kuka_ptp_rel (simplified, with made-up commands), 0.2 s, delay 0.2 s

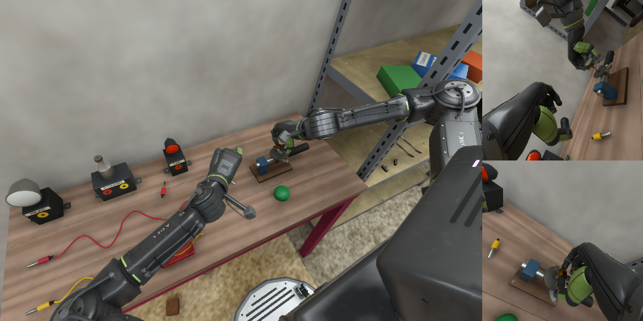R joints 108 51 -115 119 55 -61 86, 500 -185 111, 4 9 -99, 100 -8 4, 8, tips 17 28 106, 18 60 108, 6 44 67, -10 41 59, -22 40 54. L joints 67 43 -78 121 20 -40 40, 501 3 141, 56 -26 -79, -42 73 -54, 16, tips 17 -26 106, 17 -68 108, 6 -44 74, -10 -40 66, -22 -39 59. Torso joints 357. Base. Camera 108 217 737, 51 -33 -79, -51 -86 2

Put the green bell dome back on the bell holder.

R: PTP_REL {A1 -0.82, A2 -0.10, A3 -0.12, A4 0.27, A5 -1.47, A6 0.01, A7 1.00}
R: GRIP(4.2)
L: GRIP(15.9)
